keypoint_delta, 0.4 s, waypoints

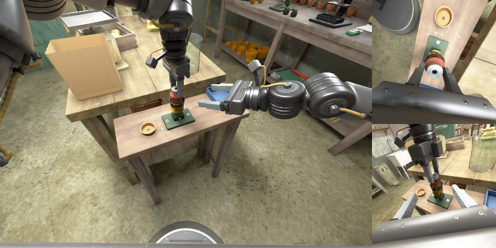R 75 305 388, -82 31 48, 51 0 86, 87. L -34 334 456, 0 100 0, -48 0 88, 46. Camera 497, 0 76 66, 100 0 0

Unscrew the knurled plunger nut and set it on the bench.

R500500500500500500500500500 L499499501565501499437501499
